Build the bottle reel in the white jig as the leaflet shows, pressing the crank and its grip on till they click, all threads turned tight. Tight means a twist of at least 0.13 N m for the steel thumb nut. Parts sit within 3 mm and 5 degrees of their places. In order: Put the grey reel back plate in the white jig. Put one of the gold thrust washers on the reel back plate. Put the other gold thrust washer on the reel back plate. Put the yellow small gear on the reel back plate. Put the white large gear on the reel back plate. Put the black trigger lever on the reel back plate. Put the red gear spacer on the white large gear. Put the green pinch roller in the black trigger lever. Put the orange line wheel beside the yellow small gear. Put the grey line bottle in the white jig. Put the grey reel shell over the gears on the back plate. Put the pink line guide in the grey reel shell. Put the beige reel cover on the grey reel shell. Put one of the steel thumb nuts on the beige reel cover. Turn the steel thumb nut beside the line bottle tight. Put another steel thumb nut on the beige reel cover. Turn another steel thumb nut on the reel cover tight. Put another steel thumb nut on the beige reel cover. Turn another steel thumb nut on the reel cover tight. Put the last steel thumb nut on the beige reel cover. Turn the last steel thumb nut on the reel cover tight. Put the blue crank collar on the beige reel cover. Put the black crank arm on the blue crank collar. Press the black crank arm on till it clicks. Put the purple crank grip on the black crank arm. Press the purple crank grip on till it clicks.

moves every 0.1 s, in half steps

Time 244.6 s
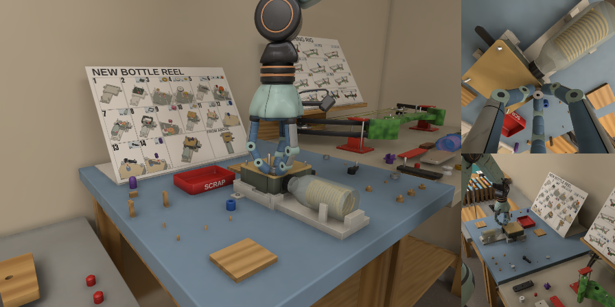C515 R522544380501600500441500419013t500485646i513507646m488508647e581419364

R500500500500610500500
R500498500500610500500
R500498500498610499500i494499498m505495497
R500500500498610499500
R500500500500610500500
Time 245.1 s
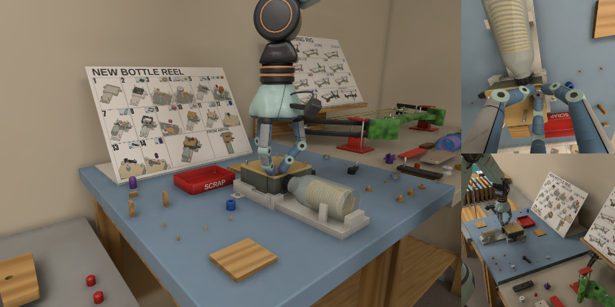C515 R521544380501600499400501510013t500485646i513507646m488507647e580419365

R500500500500610500500
R500500500500610500500
R500500500500610500500
R500498500500608500500
R500498500500610500500
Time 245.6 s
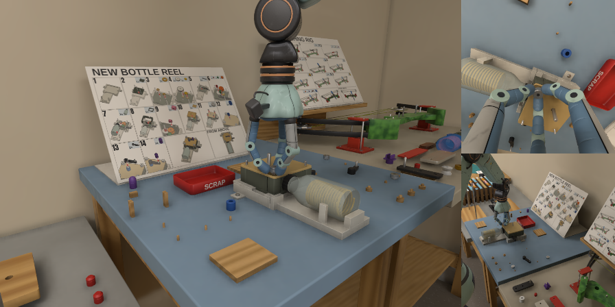C515 R522544380501600499449501586013t500485646i513507646m488507647e581419364

R500500500500610500500
R500500500500608500500
R500498500500608500500
R500498500500610500500m505494496
R500500500500610500500
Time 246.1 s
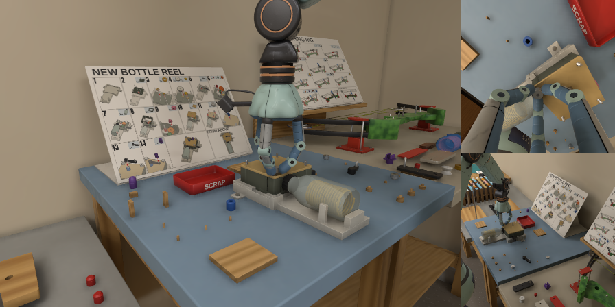C515 R522544380501600500558500582013t500485646i513507646m487507647e581419364

R500500500500610500500
R500498500500608500500
R500498500500608500500
R500500500500602500500
R500500500500564500500
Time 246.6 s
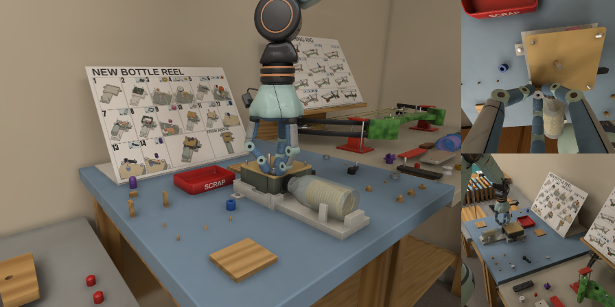C515 R522544380501600499600499499013t500485646i513508646m487507647e580419365

R500498500500524500500
hold
hold
Rt500503499i496499498m504496498
R500500500500490500500t500501499i499500499m501499499
R501500498500452500500t500499500i501501500m499501500
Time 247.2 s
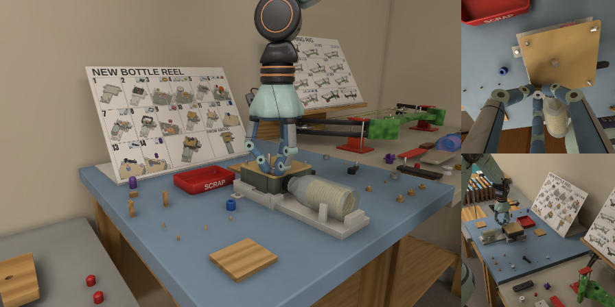C515 R522544380501600499600499497014t500485647i513508646m487507647e580419365

R501498498500412500500t500497500i502501500m498501500
R500498500500392500500t500498500
R500500500500390500500
R500500500500392500500
R501500498499390502500
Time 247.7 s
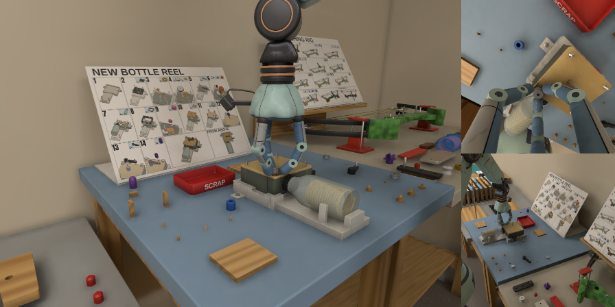C515 R522544380501600500560500580018t500483646i515509646m485508647e581419364

R500500500499388502500i501500500m500501500
R500500500500388500500
R500500500502390501500
R500500500502390501500
R500500500500388500500t500499500
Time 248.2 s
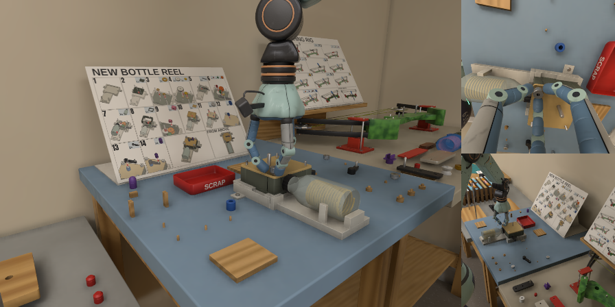C515 R522544380500600500460500592019t500483646i516509646m485509647e581419364

R500500500500390500500
R500500500500390500500
R500500500500390500500
R500502500500390500500
R500500500502390501500
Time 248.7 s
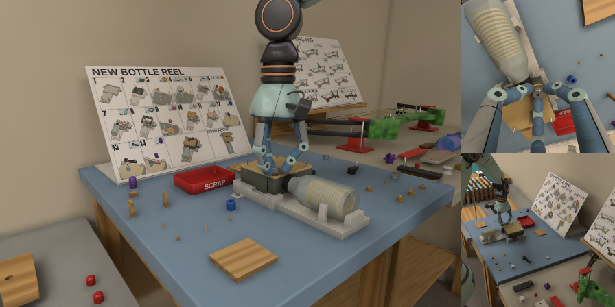C515 R522544380500600499401501511020t500482646i516509646m485509647e581419364

R500500500502390501500
R500500500500390500500
R500500500500390500500
R500500500500388500500
R500500500502388501500
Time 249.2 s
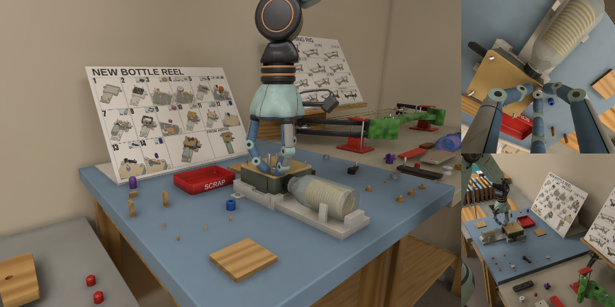C515 R522544380500600499441499419020t500482646i516509646m485509647e581419364

R500500500502390501500
R500500500500390500500
R500500500500388500500
R500500500502390501500
R500500500502390501500
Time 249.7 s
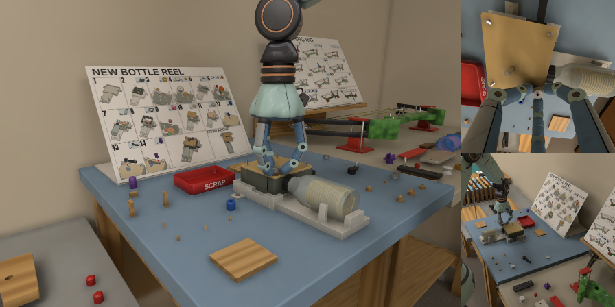C515 R522544380500600499542499409020t500482646i516509646m485509647e581419364

R500500500500390500500
R500500500500396500500
R500500500500436500500
R500500500500478500500
hold
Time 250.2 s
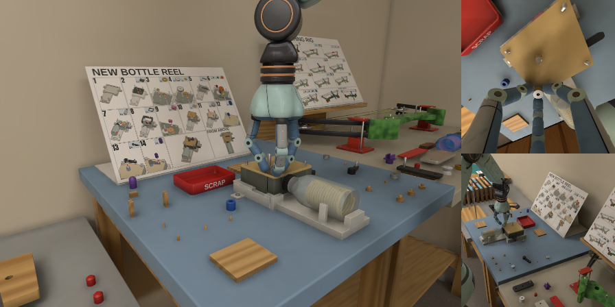C515 R522544380501600499591499458020t500482646i516509646m485509647e581419364

hold
Rt500505500i496498500m505497500
R500500500500502500500
R500500500500508500500t500505500i496498500m505497500
R500500500500520500500t500501500i499499500m502499499
R500500500500560500500t500504498i495497497m506496496
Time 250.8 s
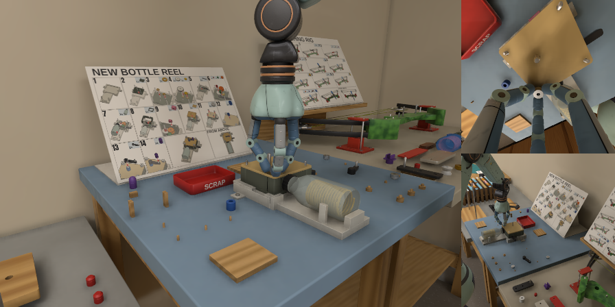C515 R522544380501600499587499451014t500485647i514508647m487508648e581419364

R500500500500598500500t500505497i493497496m507496495
R500500500500614500500m506496496
R500500500500616500500m505496497
R500500500500618500500t500504498i494498497
R500500500498618499500
